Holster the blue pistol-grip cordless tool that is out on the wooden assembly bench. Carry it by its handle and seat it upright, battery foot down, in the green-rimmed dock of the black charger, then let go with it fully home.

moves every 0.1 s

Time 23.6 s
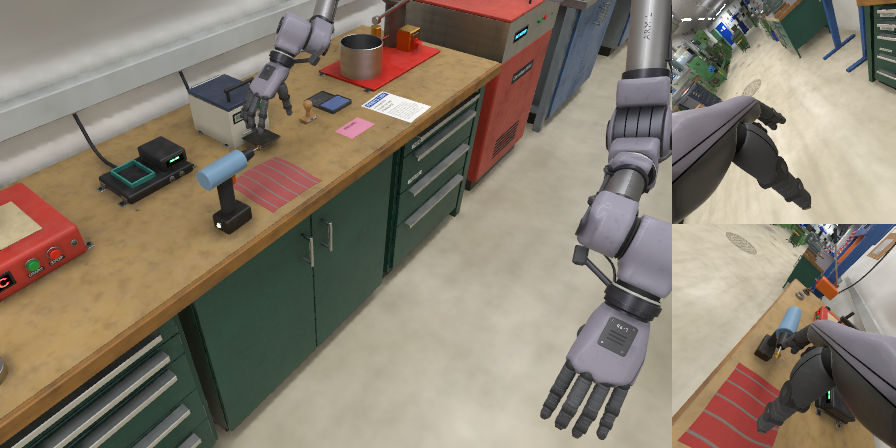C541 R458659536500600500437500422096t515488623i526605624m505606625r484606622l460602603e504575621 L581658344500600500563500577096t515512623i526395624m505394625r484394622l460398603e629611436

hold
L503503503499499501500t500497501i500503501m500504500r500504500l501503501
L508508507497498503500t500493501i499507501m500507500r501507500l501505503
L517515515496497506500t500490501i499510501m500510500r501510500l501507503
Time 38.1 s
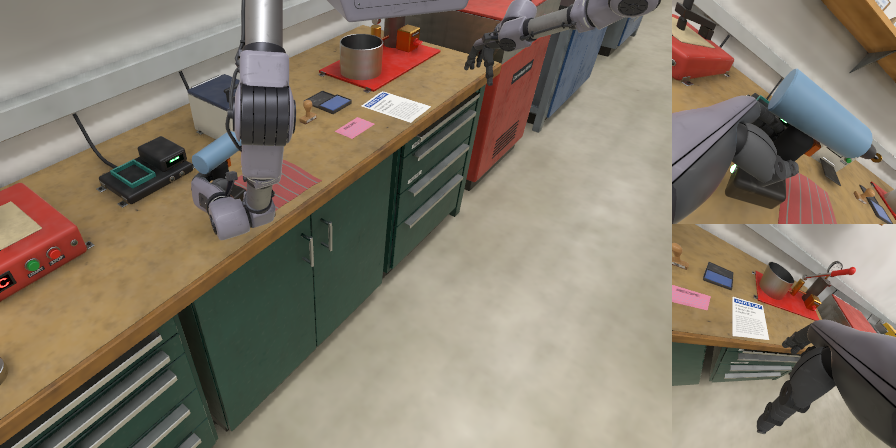C541 R606659606500600500469500595096t515488623i526605624m505606625r484606622l460602603e652575521 L427677499520526594598500479028t514477625i522435625m505432625r487429622l469437609e470596426

L480484512500488499500l499501500
L477484514500486500500l499501500
L476486515500486500500l498501500
L476488516500487500500l498501500
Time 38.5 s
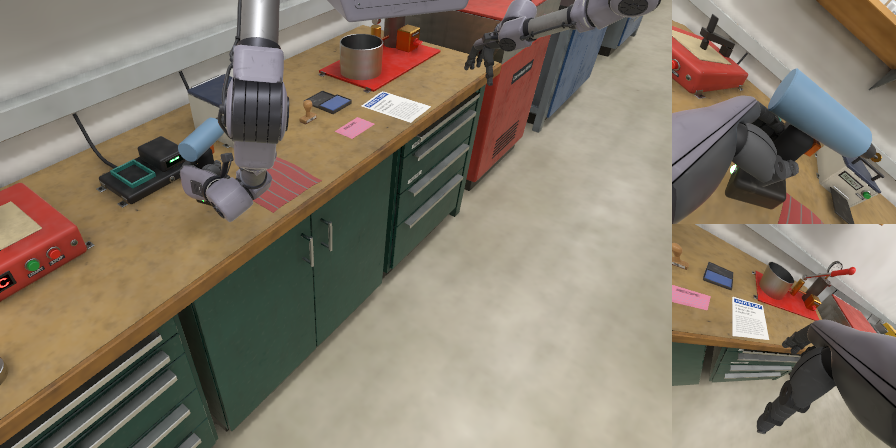C541 R606659606500600500469500595096t515488623i526605624m505606625r484606622l460602603e652575521 L417671505502527596600500498028t514477625i522435625m505432625r487429622l469437609e468593423

L475490516500488500500l498501500
L475492516500488500500t508460483l498501500
L476493515500488499500l498501500
L474493516499487499500l498501500
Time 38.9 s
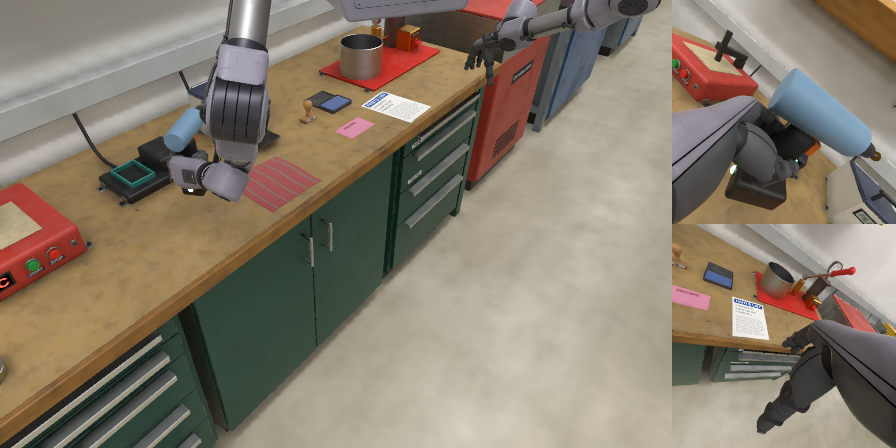C541 R606659606500600500469500595096t515488623i526605624m505606625r484606622l460602603e652575521 L408669511487527595599499513028t515477625i522435626m505432625r487429622l469437609e460594424

L471493518499486500500l498500500
L467493521500484500500t507461484i498521492r500506499l498500500
L464494523500482500500l498500500
L462495525500481500500l498501500
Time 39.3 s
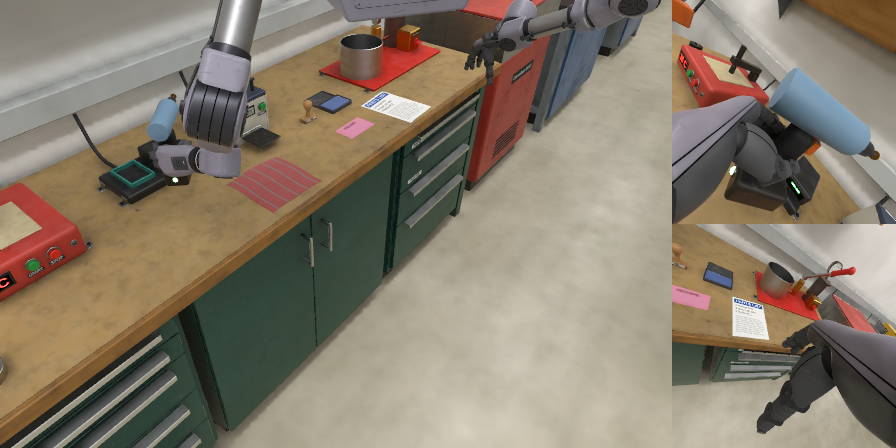C541 R606659606500600500469500595096t515488623i526605624m505606625r484606622l460602603e652575521 L392667520463528589592499539028t516477625i522435626m505433625r487430622l469437609e450598430

L462496525500482500500l498501500
L461497525500481499500l498501500
L461498524500481499500l498501500
L462500524500480500500t506461484l498500500
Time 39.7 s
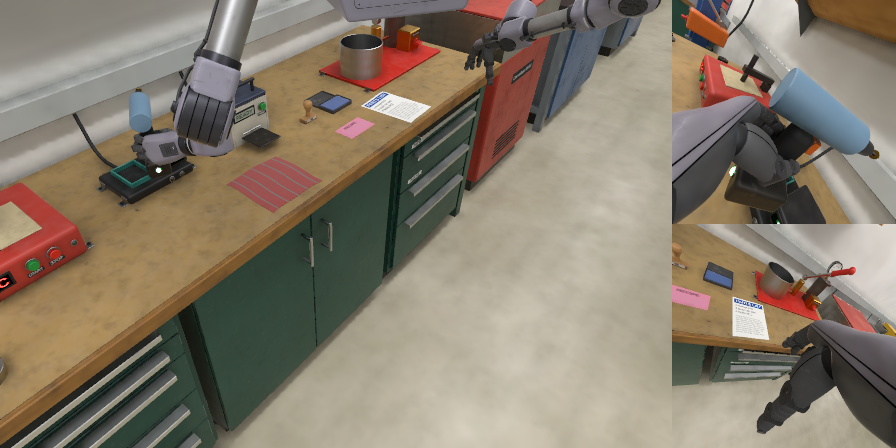C541 R606659606500600500469500595096t515488623i526605624m505606625r484606622l460602603e652575521 L375667529441529575578498562028t516477625i522435626m505433625r487430622l469437609e441606444

L464501524500481500500l498500500
L465502523500481499500l498500500
L466503522500480499500r500506498l498501500
L469506520499480500500l498501500
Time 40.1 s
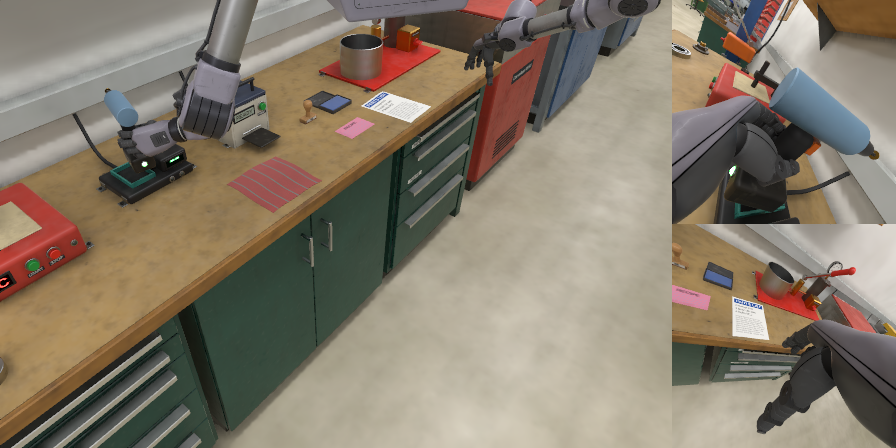C541 R606659606500600500469500595096t515488623i526605624m505606625r484606622l460602603e652575521 L360669537423530556558498581028t516477625i522435626m505433625r487431622l469437609e436614463

L473508518500481500500l498501500
L479508514500483500500r500505499l497501500
L486508509500486500500t505461484l497501500
L493507505500490500500l497501500
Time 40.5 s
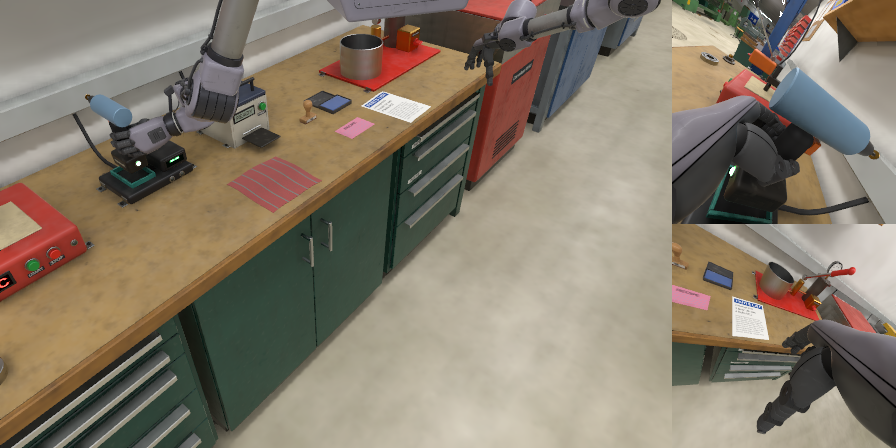C541 R606659606500600500469500595096t515488623i526605624m505606625r484606622l460602603e652575521 L353673542413530539540498592028t516477625i522435626m505433625r487431622l469437609e435618485

L497504503500494500500l497501500
Ll497501500
Ll497501500
Ll497501500
Ll497501500
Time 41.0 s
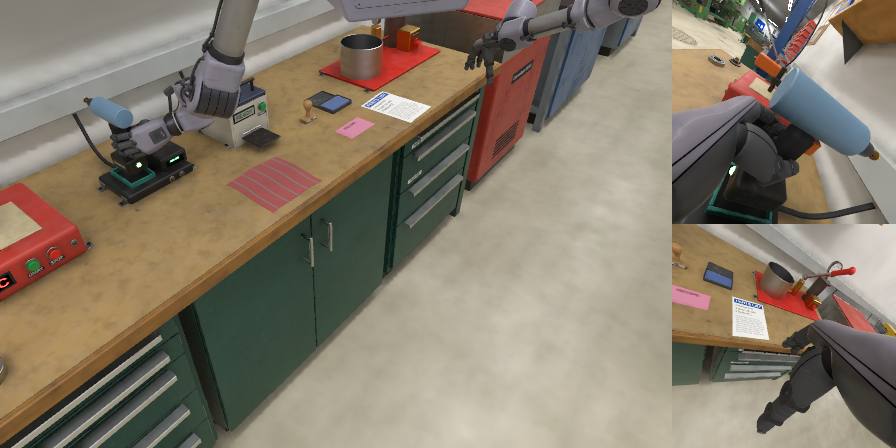C541 R606659606500600500469500595096t515488623i526605624m505606625r484606622l460602603e652575521 L352675542411531534535499594028t515477625i522435626m505433625r487430622l469437609e434618490

Ll497501500
Ll497501500
L498498500l497501500
Ll497501500
L498497500l497501500
Ll497501500
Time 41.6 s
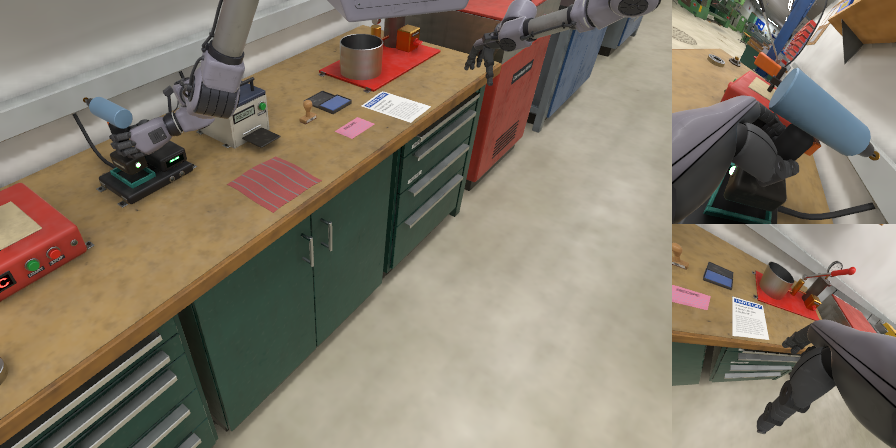C541 R606659606500600500469500595096t515488623i526605624m505606625r484606622l460602603e652575521 L352674542411531534535498594028t515477624i522435626m505433625r487430622l469437609e434618490

Ll497501500
Ll497501500
L500500500501500501500l497501500
L501505498501500503500l497501500
L501508498501501503500l497501500
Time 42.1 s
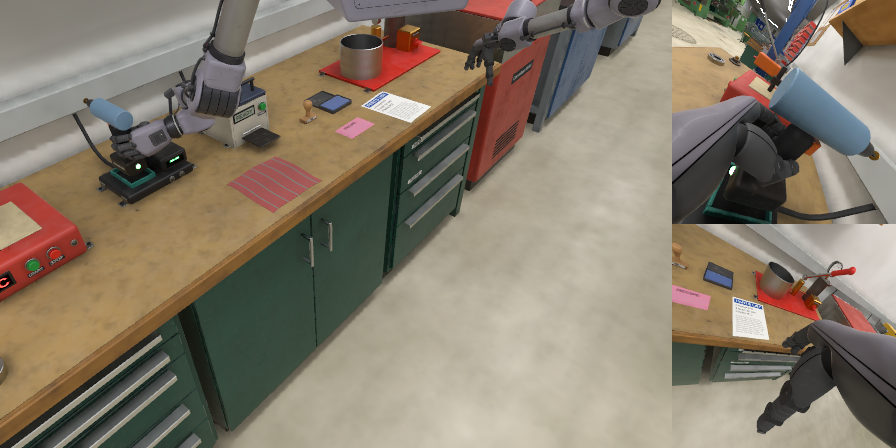C541 R606659606500600500469500595096t515488623i526605624m505606625r484606622l460602603e652575521 L352676541410528534535499594028t515477624i522435626m505433625r487430622l469437609e435618490

L501509499l497501500
L500507501500500501500l497501500
L499507502l497501500
L500507502499500501500l497501500
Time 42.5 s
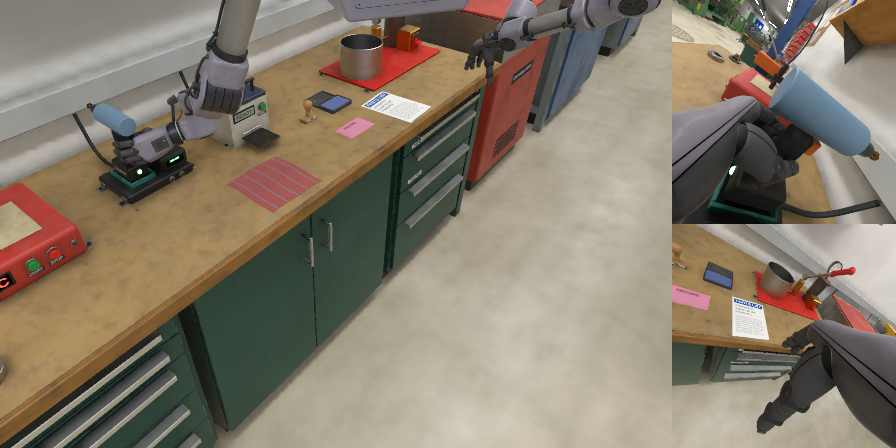C541 R606659606500600500469500595096t515488623i526605624m505606625r484606622l460602603e652575521 L352680542410527535536499593028t515477624i522435626m505433625r487430622l468437609e436619495

L500506502498500501500l497501500
L501504502498500501500l497501500
L500503502498500501500l497501500
L500502501l497501500
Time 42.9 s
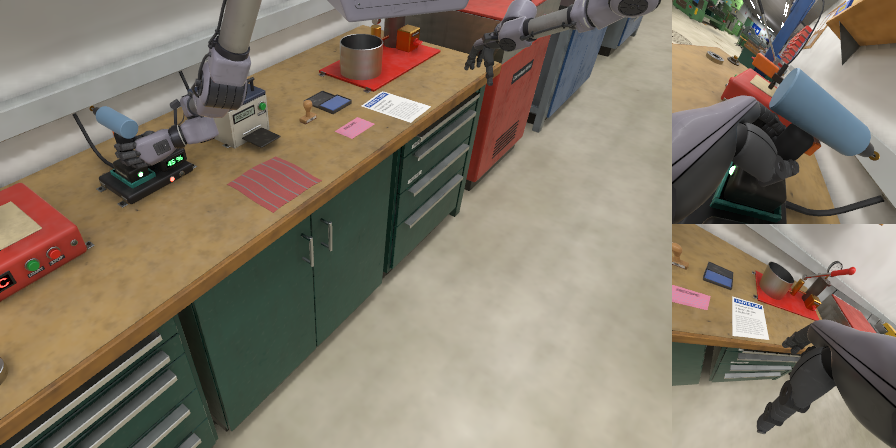C541 R606659606500600500469500595096t515488623i526605624m505606625r484606622l460602603e652575521 L352682543410527534536503593028t516477625i522435626m505433625r487430622l469437609e437619499

Ll497501500
Ll497501500
Ll497501500
Ll497501500
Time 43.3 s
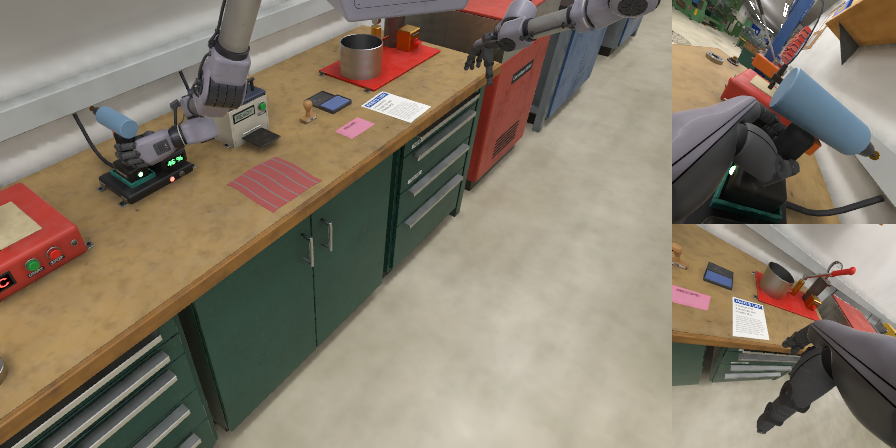C541 R606659606500600500469500595096t515488623i526605624m505606625r484606622l460602603e652575521 L352682543410527534536503593028t516477625i522435626m505433625r487430622l469437609e437618500

L500502500t502479495i499511497m500505499r500503499l498501500
Lt499500500i500501500m500501500r500501500
L500502500t500501500i500499500m500499500r500499500l500499500
Lr500499500
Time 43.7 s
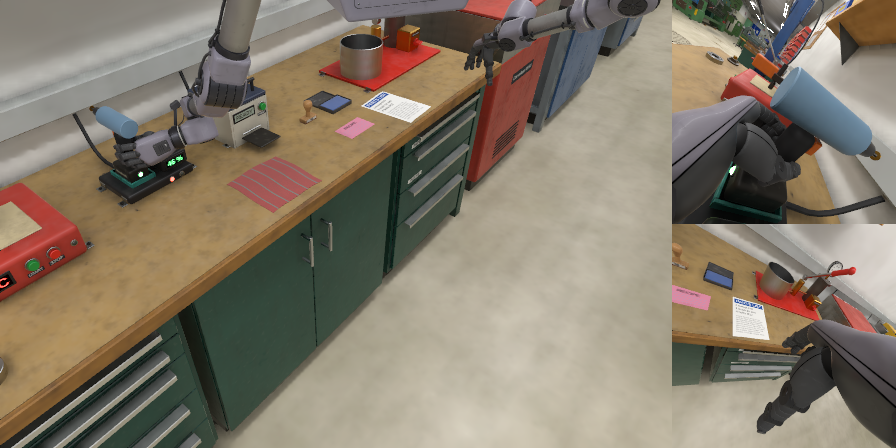C541 R606659606500600500469500595096t515488623i526605624m505606625r484606622l460602603e652575521 L352683542410527534536503593032t516480625i522433626m505432625r487430622l468436609e437618500

Lt500499500i500499500m500499500r500498500l500498500
Lt499500500i500499500m500499500r500498500l500498500
Lt499504500i500495500m500495500r500495500l499494500
Lt499506499i501491499m500492500r499493500l498490500
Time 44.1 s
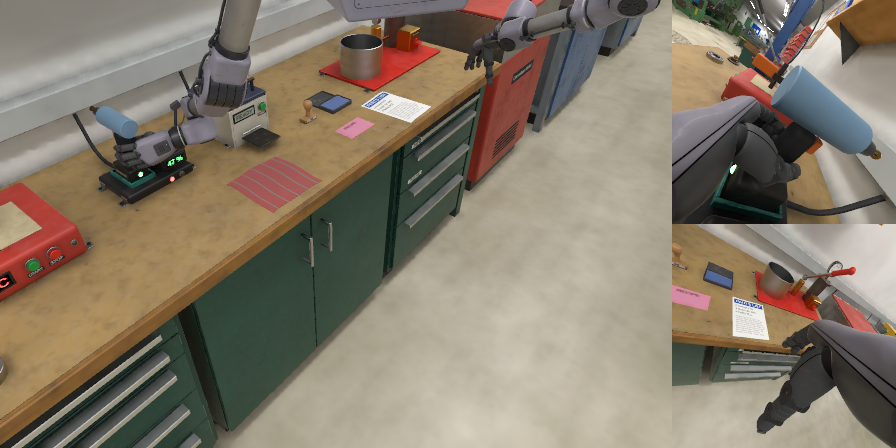C541 R606659606500600500469500595096t515488623i526605624m505606625r484606622l460602603e652575521 L352683543410527534536503593037t516481625i523430626m505428625r487426622l468432609e437618500

Lt499507499i501490499m500489500r499491500l497488500
Lt500507500i501490500m500489500r499490500l498490500
Lt500504500m500494500r499494500l499493500
Lm500498500r500498500l499496500
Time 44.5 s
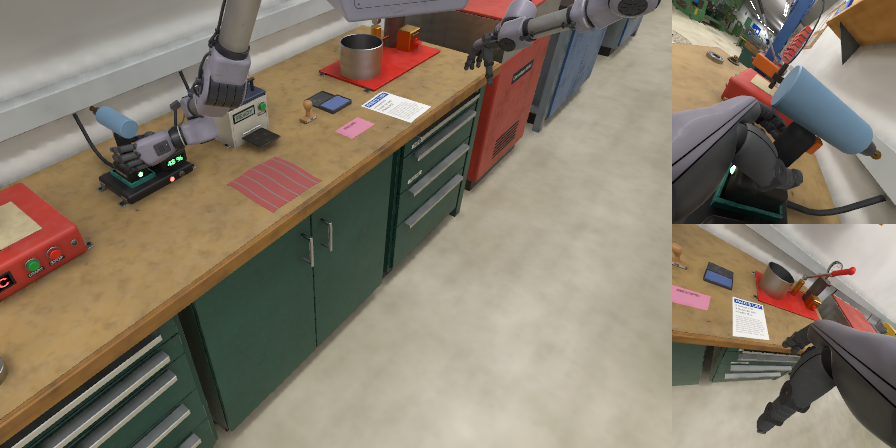C541 R606659606500600500469500595096t515488623i526605624m505606625r484606622l460602603e652575521 L352683543410527534536503593056t515489624i524419626m505417625r486415622l465419609e437618500

Lm500501500r500501500
Lr500502500
L502500499r500502500
L506500498
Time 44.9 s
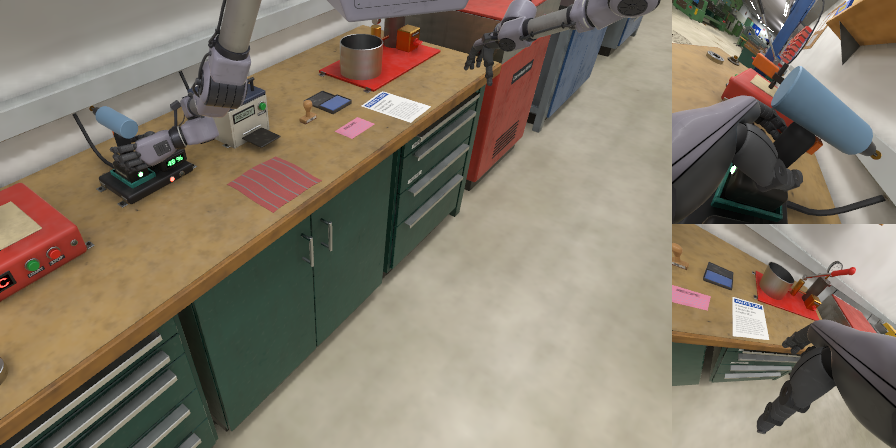C541 R606659606500600500469500595096t515488623i526605624m505606625r484606622l460602603e652575521 L353683542410527534536503593056t515489624i524418626m505418625r486417622l465418609e437618500

L514500495
L523499491
L532498487
L537497485
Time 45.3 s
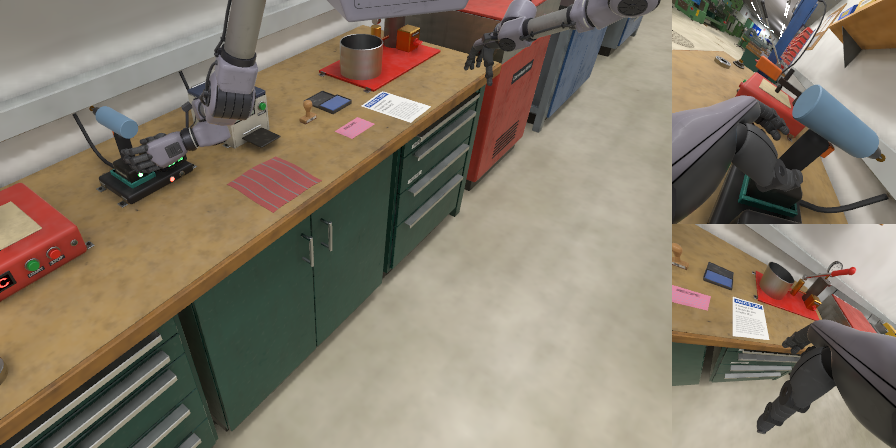C541 R606659606500600500469500595096t515488623i526605624m505606625r484606622l460602603e652575521 L363682538410527534536502593056t515489624i524418626m505418625r486418622l465418609e442621492

L539496485
L536495486
L530496489
L521497492
